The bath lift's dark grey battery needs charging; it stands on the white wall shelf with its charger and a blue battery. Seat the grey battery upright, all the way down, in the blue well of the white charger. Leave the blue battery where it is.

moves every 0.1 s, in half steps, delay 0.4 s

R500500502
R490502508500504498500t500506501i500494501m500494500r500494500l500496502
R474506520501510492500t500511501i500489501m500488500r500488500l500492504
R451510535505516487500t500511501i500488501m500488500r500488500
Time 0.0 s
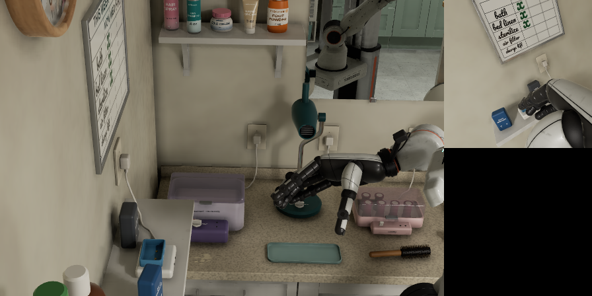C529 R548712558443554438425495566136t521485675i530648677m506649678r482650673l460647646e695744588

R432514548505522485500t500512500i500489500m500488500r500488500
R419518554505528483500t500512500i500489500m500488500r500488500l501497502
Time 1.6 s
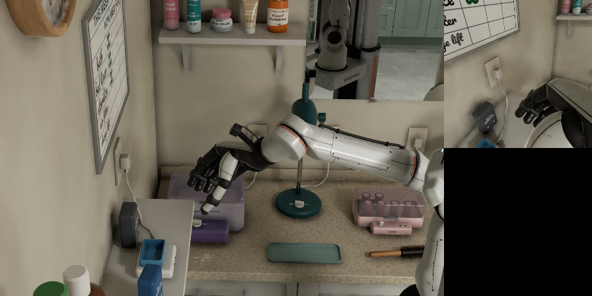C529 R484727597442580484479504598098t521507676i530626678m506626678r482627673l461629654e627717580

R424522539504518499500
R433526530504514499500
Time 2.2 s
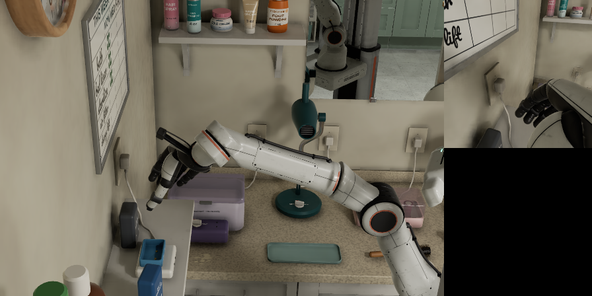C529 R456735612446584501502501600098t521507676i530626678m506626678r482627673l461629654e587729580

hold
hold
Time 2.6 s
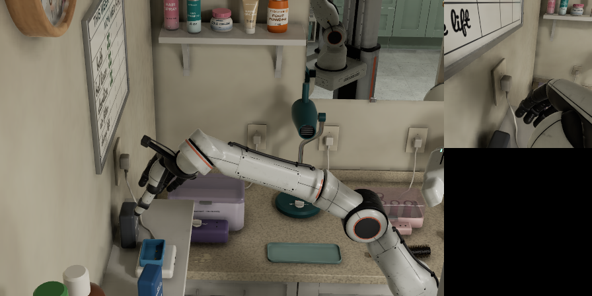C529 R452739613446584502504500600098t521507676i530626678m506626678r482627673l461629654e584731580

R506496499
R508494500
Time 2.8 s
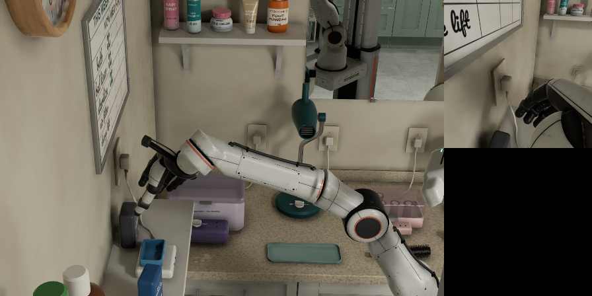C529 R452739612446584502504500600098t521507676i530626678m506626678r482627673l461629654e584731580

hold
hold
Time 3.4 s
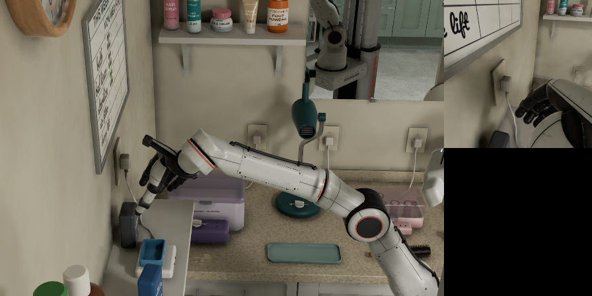C529 R453738612446584502504500600098t521507676i530626678m506626678r482627673l461629654e585730580

R476542498t500505500i500494500m500495500r500495500l500495500
R476544499t500505500i500495500m500495500r500497500
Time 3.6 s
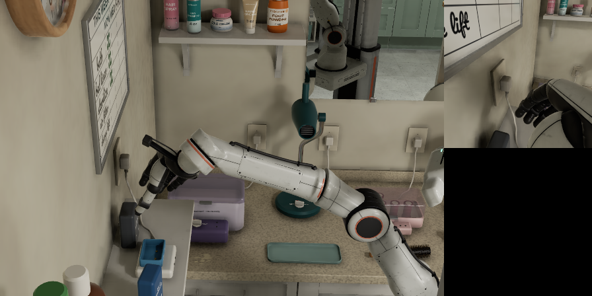C529 R452739612446584502504500600097t522507676i530626678m506625678r482627673l461628654e585730580

R476540499i500498500m500499500
R482534501t500511500i500494500m500497500r500498500
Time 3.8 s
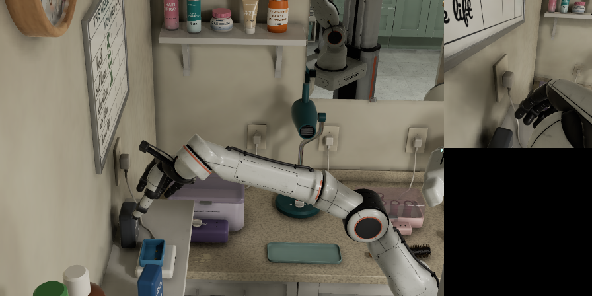C529 R449744612446584501503500600088t522512676i530621678m506622678r482620673l461622655e584731580

R486526501t500502500i500498500m500499500
R494512501t500499500i500500501m500498500
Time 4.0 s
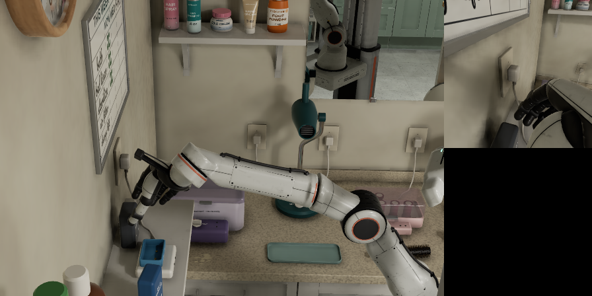C529 R446749612446584501503500600082t522514676i530618678m506619678r482619673l461619655e582732580

Ri500502500
hold
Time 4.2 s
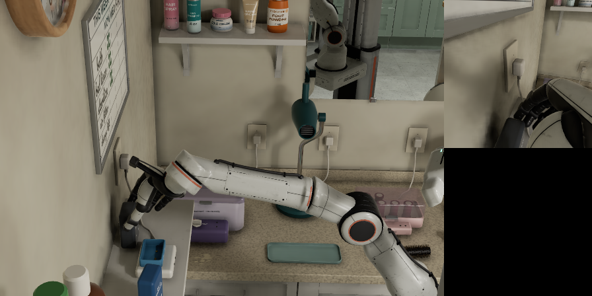C529 R443754612446584501503500600078t522518676i530616678m506618678r482618673l461619655e581733580

Rt500503500i500497500m500497500r500497500l500498500
R504498501t500505500i500495500m500495500r500495500l500496500
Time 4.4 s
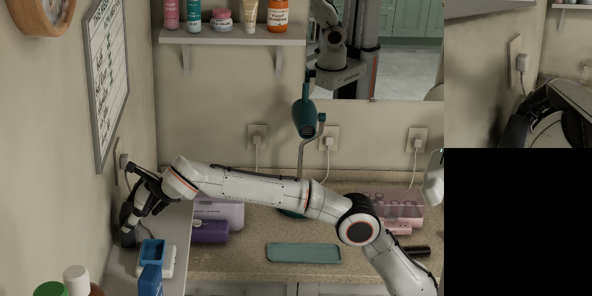C529 R442756612446584501503500600075t522519676i530615678m506617678r482617673l461619655e580734580

Ri500495500m500495500r500495500l500496500
Rt500504500i500499500m500495500r500495500l500496500
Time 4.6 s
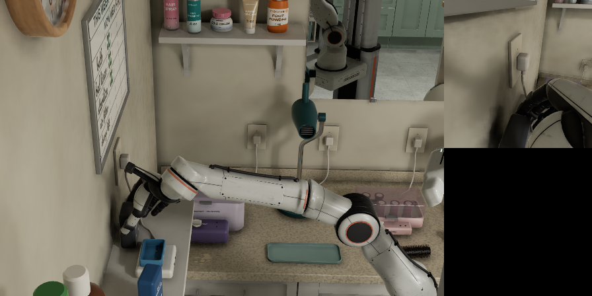C529 R442755612446584501503500600077t522517676i530616678m506616678r482617673l461619655e580734580

Rt500504500i500501500m500501500r500495500l500496500
Rt500499500i500499500m500499500r500495500l500495500
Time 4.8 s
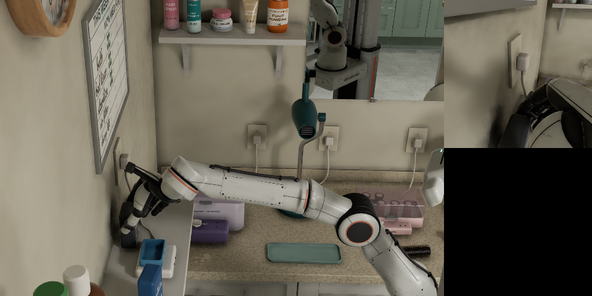C529 R442756612446584501503500600073t522520676i530613678m506614678r482615673l461617655e580734580

Rt500508499i500494499m500497499r500496500l500496500
Rt501517498i500489499m500493499
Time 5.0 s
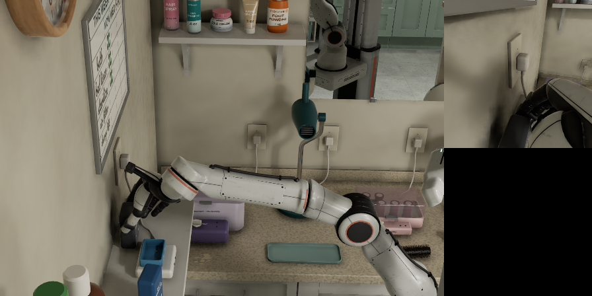C529 R442756612446584501503500600069t522522676i530612678m506612678r482612673l461615655e580734580

R504494499t501525496i500487498m500492498
R504478499
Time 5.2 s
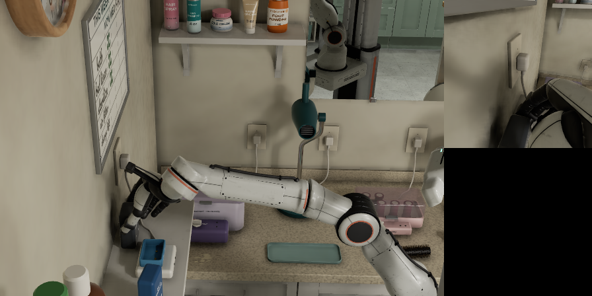C529 R442756612446584501503500600069t522523677i530613678m506613678r482608673l461612655e580734580

R504460499t502524495i500485498m500491498r500498500l500498500
R509438494t503524496m500490498
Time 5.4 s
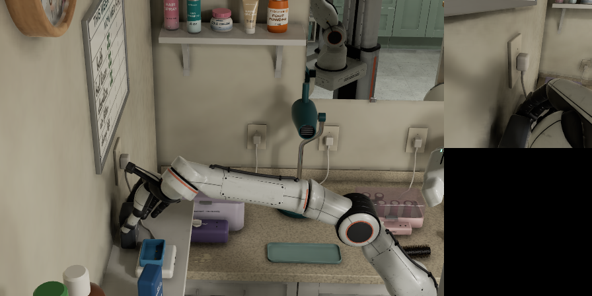C529 R442756612446584501503500600066t522524676i530611678m506611678r483606673l461610655e580734580

R515430486l500498500
R515438485i499485498
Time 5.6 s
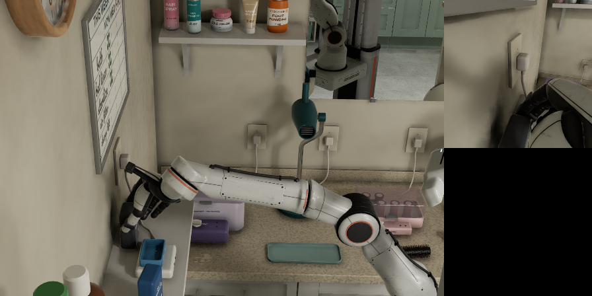C529 R442755612446584501503500600065t521525676i530610678m506611678r483606673l461609655e579734580

R512458488
R507480493
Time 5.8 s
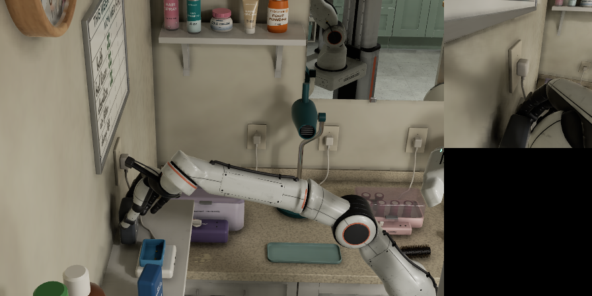C529 R442749611446584501503500600065t521525676i530610678m506611678r483605673l461608655e577736579

hold
hold
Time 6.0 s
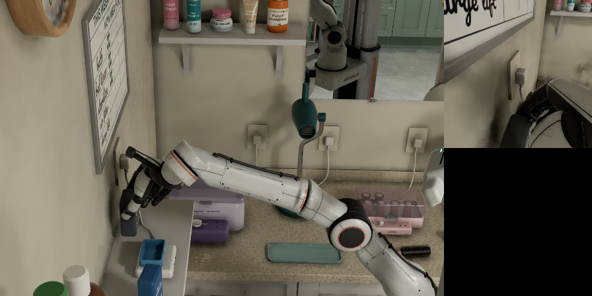C529 R444742609446584501503500600065t521525676i530610678m506611678r483604673l461607655e574738579

hold
R515486486
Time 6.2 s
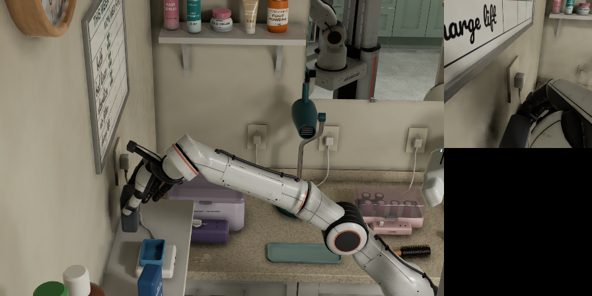C529 R444740609446584501503500600065t521525676i529610678m505611678r483604673l461607655e573739578

R526478468
R543476447
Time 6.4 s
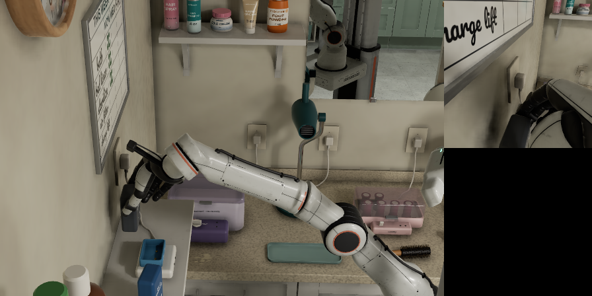C529 R444740609446584501503500600065t521525676i529610678m505611678r483604673l461607655e573739578

R551484432500500498500
R554492431
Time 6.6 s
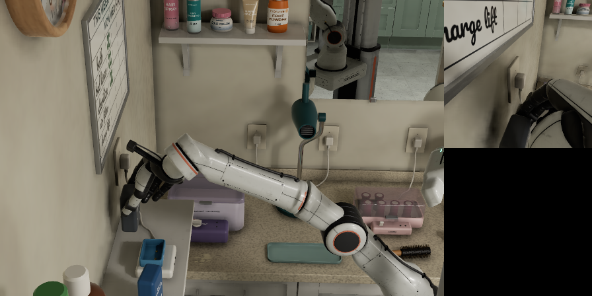C529 R445739608446584501503500600065t521525676i529610678m505611678r483604673l461607655e573739578

R548502438500502498500
R537510456
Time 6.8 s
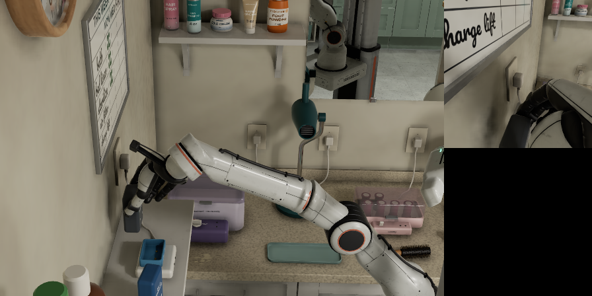C529 R449737602446584501503500600065t521525676i529610678m505611678r483604673l461607655e578735576

R524516472
R513510486
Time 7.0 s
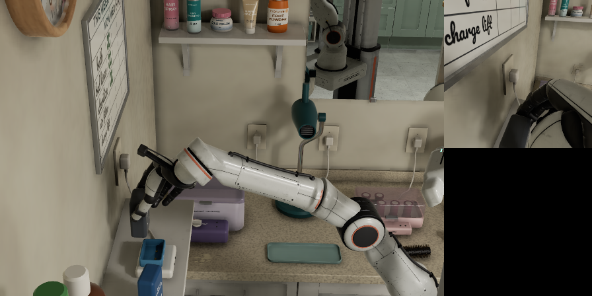C529 R454736594446584502503500600064t521525676i529610678m505611678r483604673l461607655e584731573

R507502497
hold
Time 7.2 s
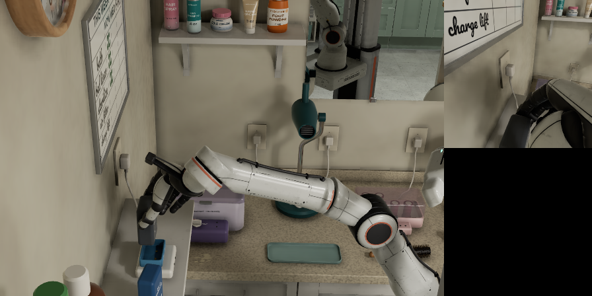C529 R458738589446584503504499600064t521525676i529610678m505611678r483604673l461607655e589728572

hold
R504504501
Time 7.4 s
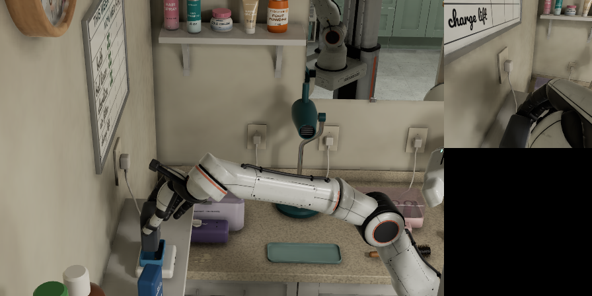C529 R459739587446584502504500600064t521525676i529610678m505611678r483604673l461607655e591727572

R504510501
R506514501
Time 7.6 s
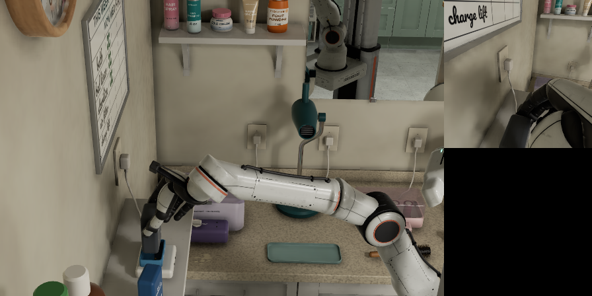C529 R459739587446584502504500600064t521525676i529610678m505611678r483604673l461607655e591727572

R506514501
R504514501
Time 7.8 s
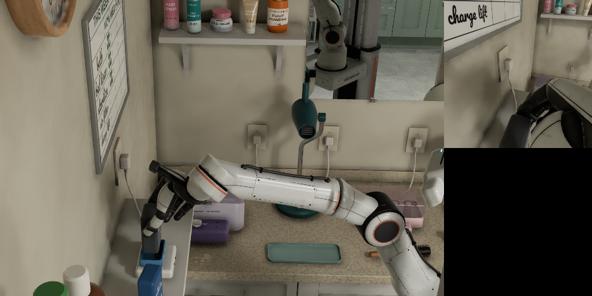C529 R459740587447585502504500600064t521525676i529610678m505611678r483604673l461607655e591727572

R504514501
R504512501
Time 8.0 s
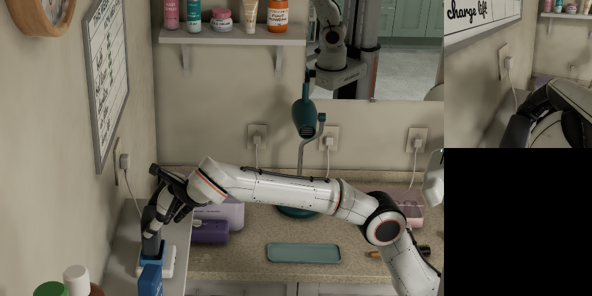C529 R459742587447585502504500600064t521525676i529610678m505611678r483604673l461607655e592727572

R506510501
hold
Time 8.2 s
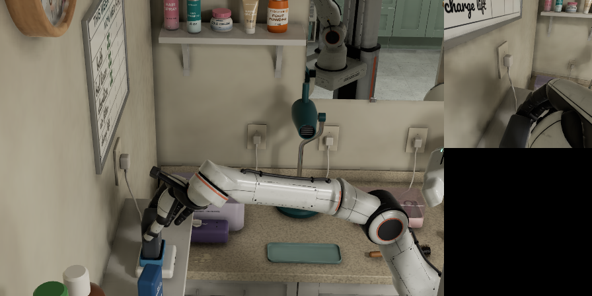C529 R459744587447584502504500600064t521525676i529610678m505611678r483604673l461607655e593726572

R504498501
R504498501502500498500
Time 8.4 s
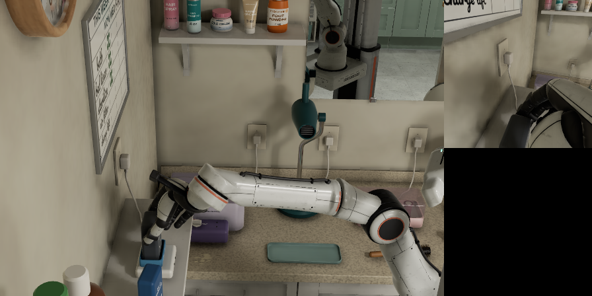C529 R459746587447584502504500600064t521525676i529610678m505611678r483604673l461607655e593726573

hold
R504498501500500500500
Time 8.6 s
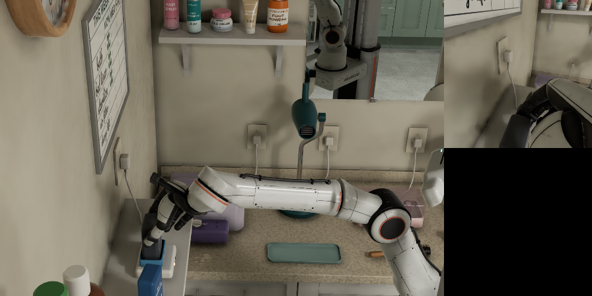C529 R459747587446584502504500600064t522525676i529610678m505611678r483604673l461607655e594726573

R504498501
R502500500t501518497i500489499m500493499
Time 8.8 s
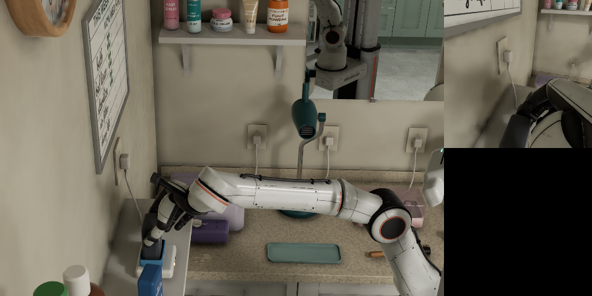C529 R459747587447585503504499600064t522525676i529610678m505611678r483604673l461607655e594726573

R502498500t500506500i500496500m500498500
Rt500499500i500501500m500501500r500501500l500501500
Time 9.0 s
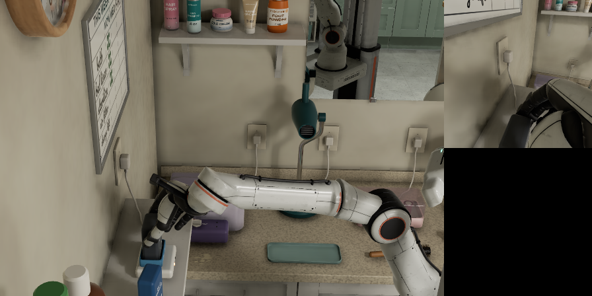C529 R459747587447585503504499600064t522525677i529610678m505611678r483604673l461607655e594726573

Rt500499500i500501500m500501500r500502500l500502500
Rt500498500i500502500m500502500r500503500l500503500
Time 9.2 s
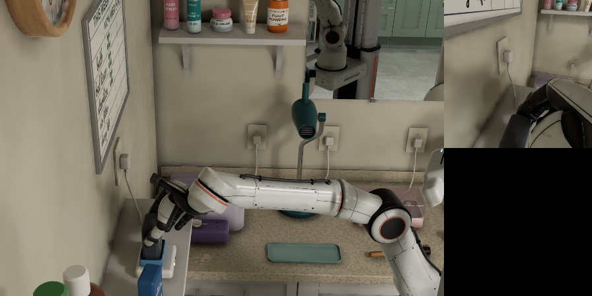C529 R459747587447585502504499600065t522525676i529610678m505611678r483604673l461607655e594726573

Rt500498500i500502500m500502500r500503500l500503500
R504494499t500493500i500505500m500505500r500507500l500507500
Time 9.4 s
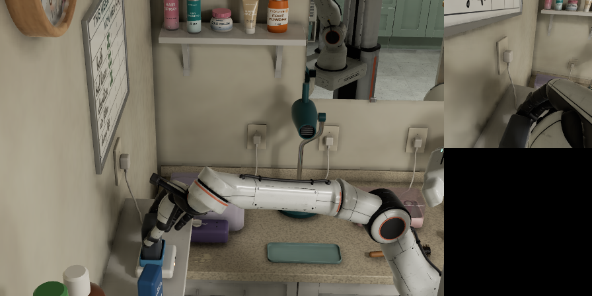C529 R459747587447585502504499600067t522524677i529611678m505612678r483604673l461607655e594726573

R514478499t500488500i500510500m500510500r500515500l500515500
R526460501t500488500i500511500m500510500r500516500l501512501
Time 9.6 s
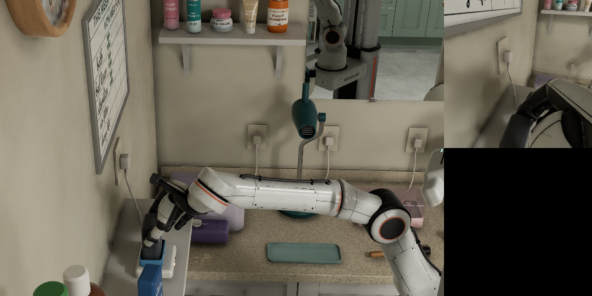C529 R459747587447585502504499600069t522523677i529613678m505613678r483606673l461609655e594726573

R541446500i500506500
R549438497l501502500
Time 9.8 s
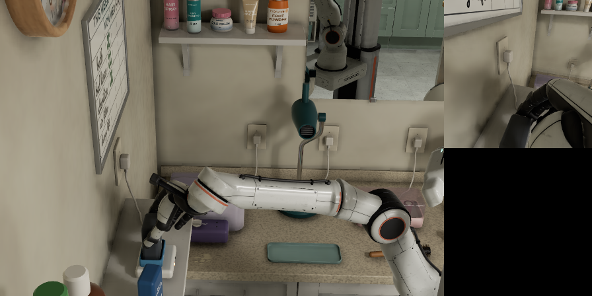C529 R459747587447585503504499600073t522520677i529615678m505615678r482609673l461612655e594726572

R558430497l499503499
R565430498l499503499
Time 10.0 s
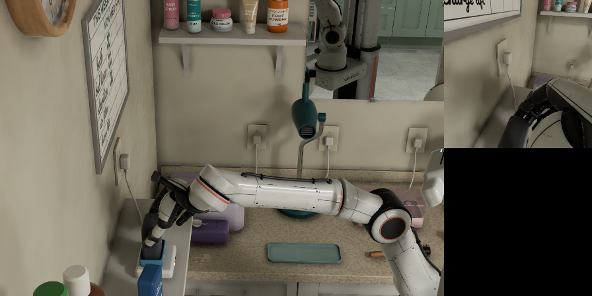C529 R462743587447585503504499600089t522512677i529622678m505622678r482620673l461624655e595725573

R571434499
R574440498
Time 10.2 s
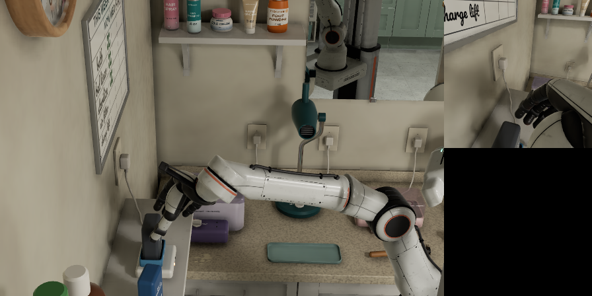C529 R467736587447584503504499600094t522509677i529624678m505624678r482624673l462624656e598724573

R557454499
R539468499
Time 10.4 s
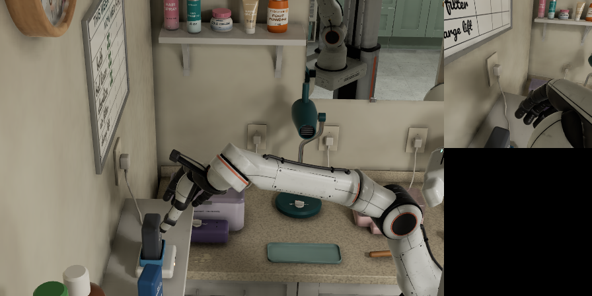C529 R474729586446584503504499600095t522508677i529624678m505624678r482625673l461624656e602722573

R518488499
R508496501
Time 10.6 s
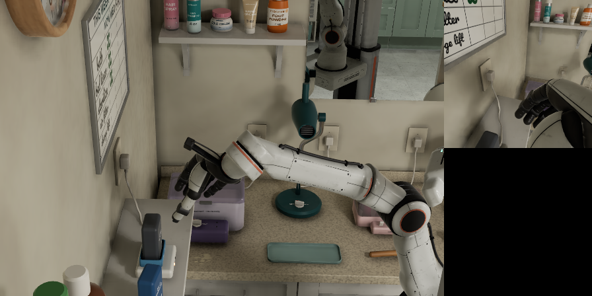C529 R481722586446584503504499600095t522508677i529624678m505624678r482625673l461624656e607721574

hold
hold
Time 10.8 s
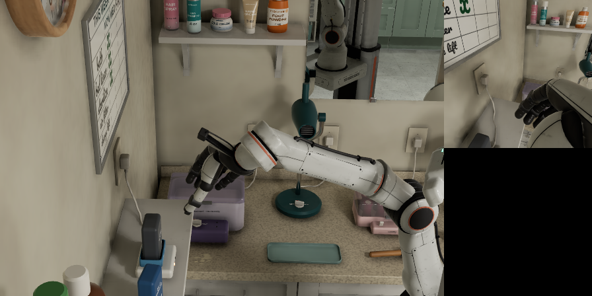C529 R486718586446584503504499600095t522508677i529624678m505624678r482625673l461624656e609720574

hold
hold
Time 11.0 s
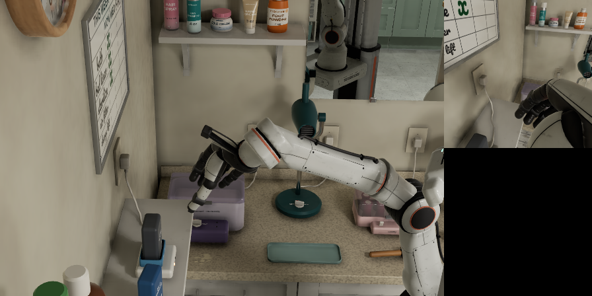C529 R486718586447585503504499600095t522508677i529624678m505624678r482625673l461624656e609720574

R502498502
hold
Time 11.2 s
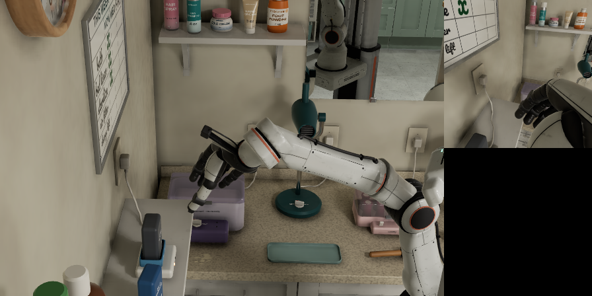C529 R486718586447585503504499600095t522508677i529624678m505624678r482625673l461624656e609720574

R502500502
hold
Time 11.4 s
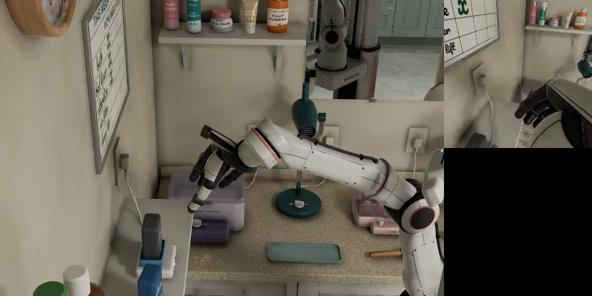C529 R486718586447585503504499600095t522508677i529624678m505624678r482625673l461624656e609720574

hold
hold
